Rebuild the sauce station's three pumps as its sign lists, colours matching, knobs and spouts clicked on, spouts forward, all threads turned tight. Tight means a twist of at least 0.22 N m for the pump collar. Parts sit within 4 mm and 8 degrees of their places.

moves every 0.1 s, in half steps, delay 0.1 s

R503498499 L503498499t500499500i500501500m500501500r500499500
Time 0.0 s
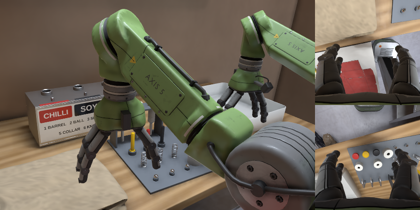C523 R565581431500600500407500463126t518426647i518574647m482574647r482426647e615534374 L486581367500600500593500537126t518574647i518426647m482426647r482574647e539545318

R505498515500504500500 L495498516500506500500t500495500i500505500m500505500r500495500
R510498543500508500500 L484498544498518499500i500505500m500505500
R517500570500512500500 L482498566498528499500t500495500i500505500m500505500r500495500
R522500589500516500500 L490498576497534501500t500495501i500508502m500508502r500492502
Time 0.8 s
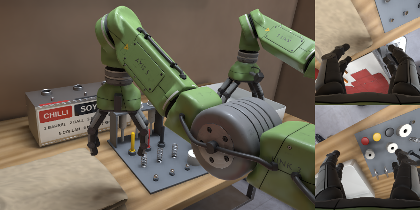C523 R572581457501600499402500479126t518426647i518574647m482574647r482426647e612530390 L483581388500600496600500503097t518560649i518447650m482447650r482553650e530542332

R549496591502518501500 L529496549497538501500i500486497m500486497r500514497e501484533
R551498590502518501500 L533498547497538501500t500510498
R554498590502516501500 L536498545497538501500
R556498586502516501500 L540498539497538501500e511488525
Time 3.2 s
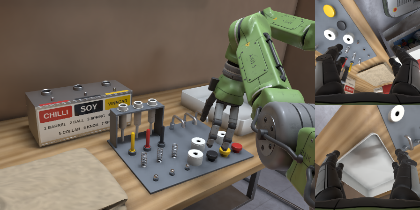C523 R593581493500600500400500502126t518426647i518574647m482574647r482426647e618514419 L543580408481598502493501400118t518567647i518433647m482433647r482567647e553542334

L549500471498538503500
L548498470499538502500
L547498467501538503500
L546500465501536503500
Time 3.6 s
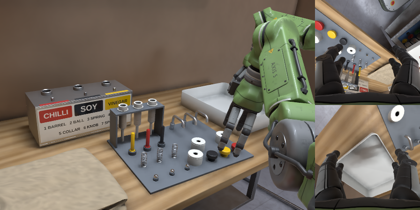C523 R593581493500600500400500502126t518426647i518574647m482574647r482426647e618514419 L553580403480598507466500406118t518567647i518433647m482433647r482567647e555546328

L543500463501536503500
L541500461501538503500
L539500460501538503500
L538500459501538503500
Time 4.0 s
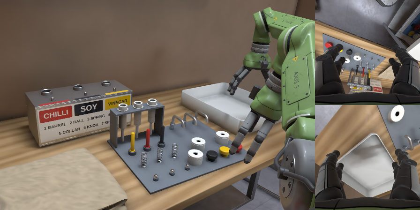C523 R593581493500600500400500502126t518426647i518574647m482574647r482426647e618514419 L563580396481597514442500419118t518567647i518433647m482433647r482567647e556550319

L536500458502538501500
L534500457502538501500
L532498456502538501500
L529500454501538503500
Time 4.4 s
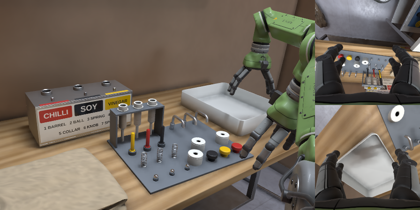C523 R593581493500600500400500502126t518426647i518574647m482574647r482426647e618514419 L570580387484596521421500438118t518567647i518433647m482433647r482567647e555553311

L527500453502536501500
L527500453502536501500
L525500454502538501500
L522500455502538501500
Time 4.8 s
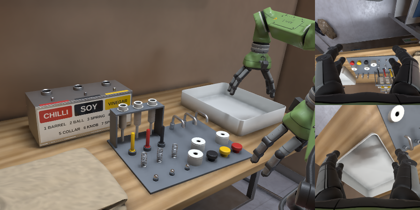C523 R593581493500600500400500502126t518426647i518574647m482574647r482426647e618514419 L575580379488596526409500458118t518567647i518433647m482433647r482567647e551556303

L516500465502528501500
L508500482500514500500
L501500494
hold
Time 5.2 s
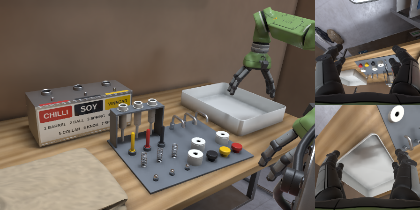C523 R593581493500600500400500502126t518426647i518574647m482574647r482426647e618514419 L579580373493595529403500477118t518567647i518433647m482433647r482567647e548558298

hold
hold
hold
L502500497
hold
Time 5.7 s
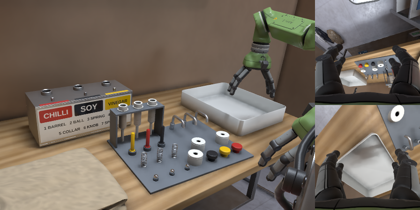C523 R593581493500600500400500502126t518426647i518574647m482574647r482426647e618514419 L579580373493596529403500477118t518567647i518433647m482433647r482567647e548558298

hold
hold
R502496497e500496500 L499496497e502500501
R502486497e500486500 L499486497e502490501
R500470496e499476502 L501470498e502476504
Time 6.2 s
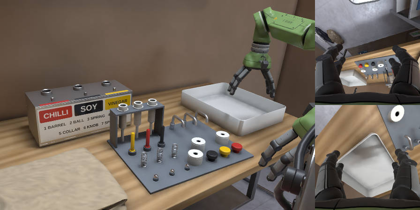C523 R593581493500600500400500502126t518426647i518574647m482574647r482426647e618514419 L579579373493596528403500477118t518567647i518433647m482433647r482567647e548558298

R500458496e499468502 L501460498e502466504
R501458494e500466500 L502460497e501466503
R503462495e500464500 L500462496e502466501
R502466497e499464502 L501466498e500466500
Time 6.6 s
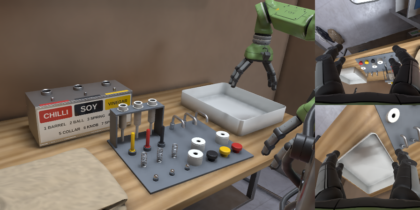C523 R593573493500600500400500502126t518426647i518574647m482574647r482426647e618508419 L579572373493596529403500477118t518567647i518433647m482433647r482567647e548552298

R500466496e499464502 L500468500e500468500
R500464496e499464502 L499466497e502468501
R500464496e499466502 L499466497e500468500
R502466497e499466502 L501468498e500468500
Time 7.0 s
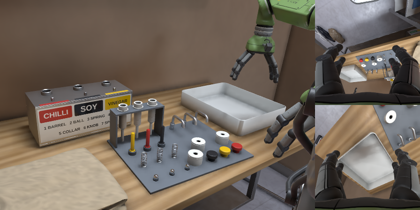C523 R593566493500600500400500502126t518426647i518574647m482574647r482426647e618501419 L579565373493596529403500477118t518567647i518433647m482433647r482567647e548544298

R500466496e499466502 L501468498e502468501
R500466496e499466502 L501466498e502470501
R500472496e498468499 L499472497e500472500
Re500476500 Le499482497
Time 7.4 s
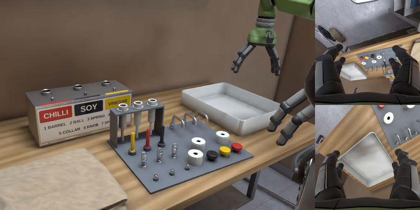C523 R593559493500600500400500502126t518426647i518574647m482574647r482426647e618494419 L579558373493596529403500477118t518567647i518433647m482433647r482567647e548538298

hold
hold
L501498498
hold
hold
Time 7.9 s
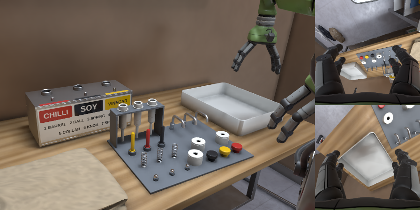C523 R593558493500600500400500502126t518426647i518574647m482574647r482426647e618491419 L579557373493596529403500477118t518567647i518433647m482433647r482567647e548535298

B504500502
B511499504
B519498508
B526498511
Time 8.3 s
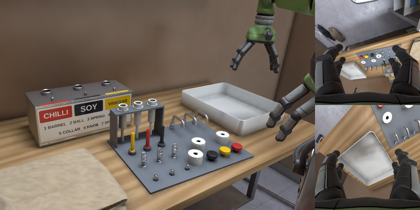C523 R591558494500600500400500501126t518426647i518574647m482574647r482426647e617491421 L578557374493595529403500477118t518567647i518433647m482433647r482567647e547535299

B533498514
B540498516
B545497519
B549497520
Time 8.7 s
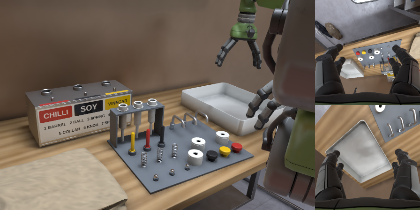C523 R581558506500600500400500497126t518426647i518574647m482574647r482426647e608491434 L571557386492596528404500473118t518567647i518433647m482433647r482567647e543535310

B552497522
B554497522
B555497523
B554497523
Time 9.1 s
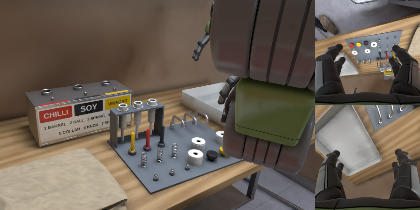C523 R558558527500600500400500490126t518426647i518574647m482574647r482426647e593491454 L558557406490596528406500466118t518567647i518433647m482433647r482567647e536535326

B553497523
R502496494 B551497521
B547497519
B542497517
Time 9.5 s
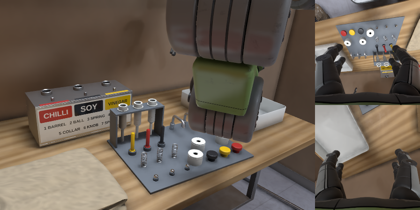C523 R537559545500600500401500484126t518426647i518574647m482574647r482426647e576491474 L544557424488596527408500460118t518567647i518433647m482433647r482567647e528535342

L502498494 B537497515
B531498513
B523499510
B515499507
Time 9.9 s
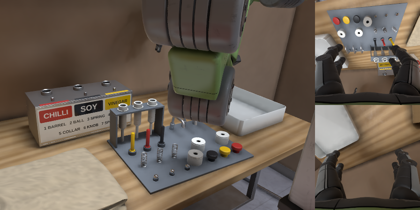C523 R522559556500600499402500480126t518426647i518574647m482574647r482426647e563491488 L534557435487596526410500457118t518567647i518433647m482433647r482567647e521535354

B508499503
hold
hold
hold
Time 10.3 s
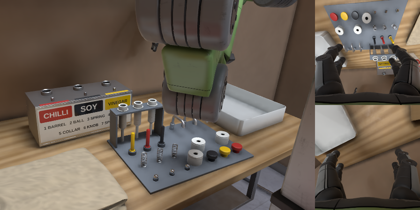C523 R519558557500600500402500479126t518426647i518574647m482574647r482426647e560492491 L532557437487596526410500456118t518567647i518433647m482433647r482567647e519535357

hold
hold
hold
hold
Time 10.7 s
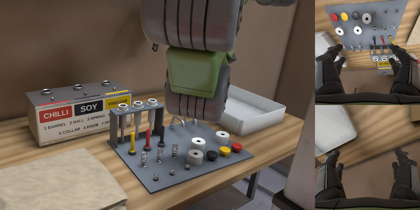C523 R520558557500600500402500479126t518426647i518574647m482574647r482426647e560491491 L533557437487596526410500456118t518567647i518433647m482433647r482567647e519535357

hold
hold
hold
E501504
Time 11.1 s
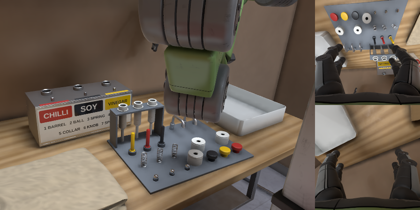C523 R519558557500600500402500479126t518426647i518574647m482574647r482426647e560491491 L533557437487596526410500456118t518567647i518433647m482433647r482567647e519535357

E506523
E512548
E517568
E517566
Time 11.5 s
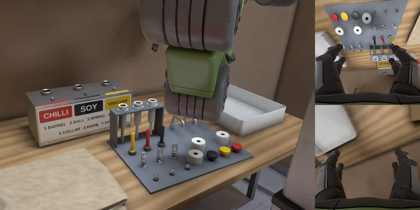C523 R519558557500600500402500479126t518426647i518574647m482574647r482426647e560491491 L532557437487596526410500456118t518567647i518433647m482433647r482567647e519535357

hold
hold
hold
hold
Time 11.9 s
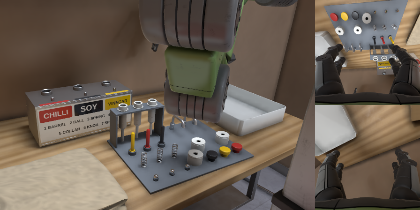C523 R519558557500600500402500479126t518426647i518574647m482574647r482426647e560491491 L533557437487596526410500456118t518567647i518433647m482433647r482567647e519535357

hold
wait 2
L496482504501506501500t500495500i500503500m500503500r500497500
L488468514504512502500t500489500i500509500m500509500r500491500
L472468531507518502500t500488500i500511500m500511500r500489500
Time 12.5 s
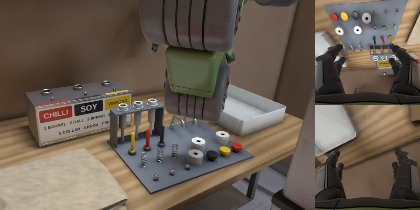C523 R519558557500600500402500479126t518426647i518574647m482574647r482426647e560491491 L532556437487596527410500457116t518566647i518434647m482434647r482566647e519535357

L458482546508522503500t500491500i500511500m500511500r500489500
Re499496501 L447500558510528505500t500495500i500511500m500511500r500489500e511526536
L443514565511532503500t500497500i500511500m500511500r500489500
L440526565514534504500t500496500i500511500m500511500r500489500
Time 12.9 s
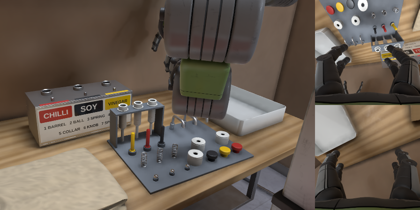C523 R519558557500600500402500479126t518426647i518574647m482574647r482426647e560491491 L524552447490594533404500472090t518553647i518447647m482447647r482553647e522537363

L443530562515534502500t500494500i500512500m500511500r500489500
L446538557515534502500t500492500i500512500m500512500r500488500
L448546555514534501500t500491500i500512500m500512500r500488500
L449556554514534501500t500491500i500511500m500512500r500489500
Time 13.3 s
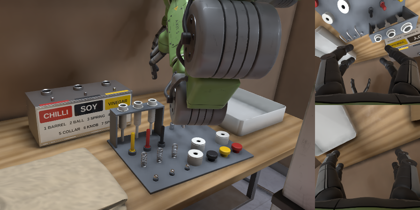C523 R519558557500600500402500479126t518426647i518574647m482574647r482426647e560491491 L513559461499590543400501497070t518547647i518461647m482460647r482539647e521545370

L454564550514532501500t500491500i500505500m500505500r500495500
L466564534513526499500t500489500i500505500m500505500r500495500
L481554517510518499500t500496499i500507498m500507498r500493498
L494532505506510500500t500482495i500528490m500528490r500471490
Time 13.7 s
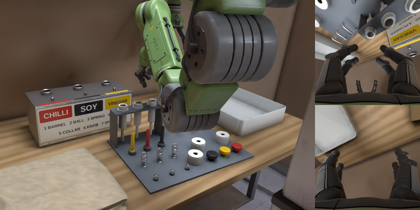C523 R519558557500600500402500479126t518426647i518574647m482574647r482426647e560491491 L503571471510586549402500519049t518535647i518470647m482470647r482530647e519551374

Lt500496500i500501500m500501500r500499500
Lt500490498i500508498m500508498r500492498
Lt500504502i500486504m500486504r500515504
hold
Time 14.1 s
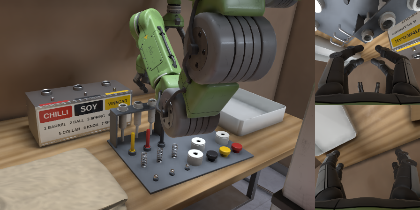C523 R519558557500600500402500479126t518426647i518574647m482574647r482426647e560491491 L502575472512585551403500524026t518525645i518483644m482483644r482516644e519552373

hold
Lr500504501
hold
hold
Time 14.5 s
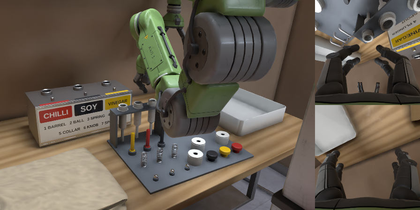C523 R519558557500600500402500479126t518426647i518574647m482574647r482426647e560491491 L502575472512585551403500523039t518528646i518473646m482473646r482528646e519552373

Re499488501 L500518497e505490493
L503536497t500498500i500502500m500502500r500497500e505492488
L502542496t500492500i500507500m500507500r500492500e506500489
L500538497500500500500t500489500i500511500m500511500r500488500
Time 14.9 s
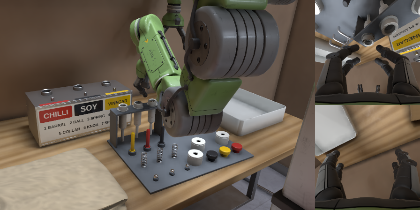C523 R519558557500600500402500479126t518426647i518574647m482574647r482426647e560489491 L503580472512585551403500523037t518527646i518473646m482473646r482527647e520551371

L499522499t500492500i500508500m500508500r500492500
Lt500497499i500505499m500505499r500494498
Lt500492496i500514494m500511495r500488494
Lt500486493i500523490m500519491r500480490
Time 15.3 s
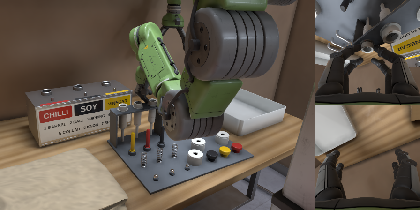C523 R519558557500600500402500479126t518426647i518574647m482574647r482426647e560490491 L502584472512585551403500523025t518520646i518479646m482483646r482516646e520552370

Lt500485493m500517492r500483492
L501498499t500483494i500523491m500512495r500488496
Lm500509497r500491497
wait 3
L501468499
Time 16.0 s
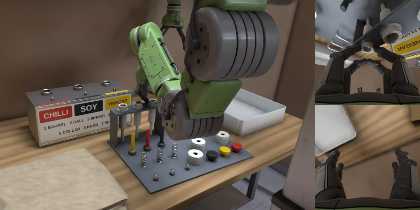C523 R519558557500600500402500479126t518426647i518574647m482574647r482426647e560490491 L503584472512585551403500523022t518519646i518480646m482493642r482505641e520552370

L501434499
L500408497
L500400497
L501394499
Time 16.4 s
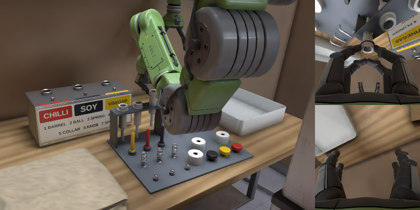C523 R519558557500600500402500479126t518426647i518574647m482574647r482426647e560490491 L503573472512585551403500523022t518519646i518481646m482493642r482505641e519550373

L501400499
L496416498499498499500e487470539
L485434498500492500500e485476535
L460450498500486500500
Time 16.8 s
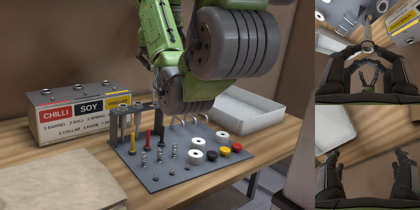C523 R519558557500600500402500479126t518426647i518574647m482574647r482426647e560490491 L502553472512585551403500523022t518519646i518481646m482493642r482505641e516543380

L436458498500480500500
L415468499500476500500
L402474499500470500500
L397480499500466500500
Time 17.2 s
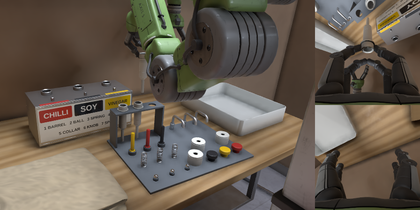C523 R519558557500600500402500479126t518426647i518574647m482574647r482426647e560490491 L493544472507585552401500512022t518519646i518481646m482493642r482505641e512539385

L395484498499466501500
L395488498500464503500
L395492498501464501500
L395494498501464501500
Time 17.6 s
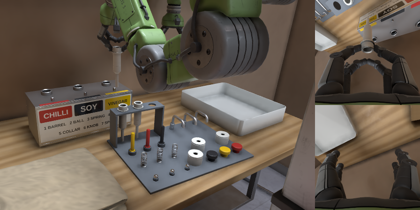C523 R519558557500600500402500479126t518426647i518574647m482574647r482426647e560490491 L468540473493586551401500486022t518519646i518481646m482493642r482505641e505535390

L395496498501464501500
L395500498500464503500
L394500499500464503500
L395502498501464501500
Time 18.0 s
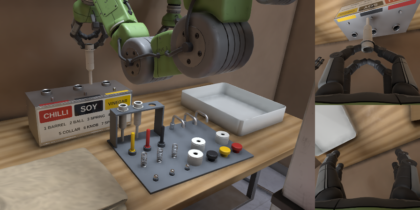C523 R519558557500600500402500479126t518426647i518574647m482574647r482426647e560490491 L448540472482586549407501464022t518519646i518481646m482493642r482505641e497532394

L398506498501466501500
L398510498500468503500
L402514499500470503500
L424518499501476501500
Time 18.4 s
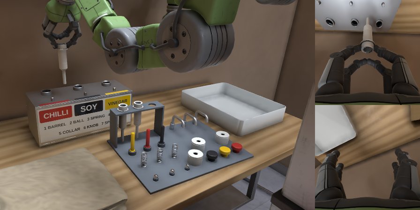C523 R519558557500600500402500479126t518426647i518574647m482574647r482426647e560490491 L423541472470586542420500440022t518519646i518481646m482493642r482505641e488529399

L446522497501484501500
L473514497500492503500
L493504498500496503500
hold
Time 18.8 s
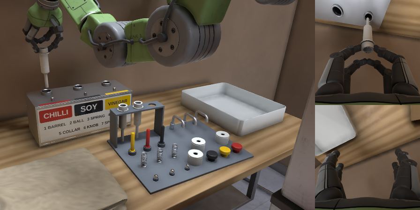C523 R519558557500600500402500479126t518426647i518574647m482574647r482426647e560490491 L410545472465586537428500431022t518519646i518481646m482493642r482505641e483527401

hold
hold
hold
L501522499
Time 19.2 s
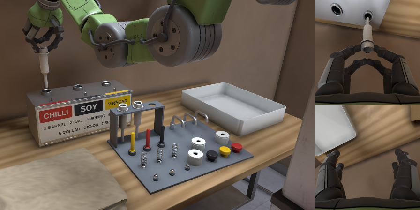C523 R519558557500600500402500479126t518426647i518574647m482574647r482426647e560490491 L410545472464585537428500430022t518519646i518481646m482493642r482505641e483527401

L501544499499500501500
L501560499
L501558499
L501550499
